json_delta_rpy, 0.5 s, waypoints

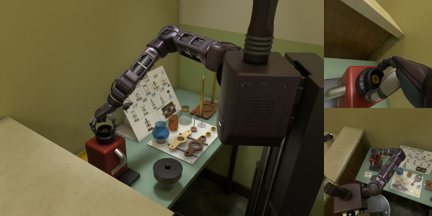R 529 -206 253, -1 0 -100, 97 26 -1, 64, tips 13 1 104, 20 78 105, 5 78 105, -9 34 56, -18 33 50. Base. Camera 241 658 860, 6 -86 -50, -100 -7 0

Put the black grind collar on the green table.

{"arm": {"position": {"x": 0.1, "y": 0.1, "z": -0.6}, "rotation": {"roll": 0.0, "pitch": -0.2, "yaw": -58.0}, "thumb": {"thumb_x": -0.1, "thumb_y": 0.2, "thumb_z": 0.0}, "index": {"index_x": -0.1, "index_y": -0.2, "index_z": 0.0}, "middle": {"middle_x": 0.0, "middle_y": 0.7, "middle_z": 0.0}, "ring": {"ring_x": 0.0, "ring_y": -0.1, "ring_z": 0.0}, "little": {"little_x": 0.3, "little_y": 0.0, "little_z": 0.1}}, "base": {"forward": 0.0, "left": 0.1, "turn_left": 0.0}}
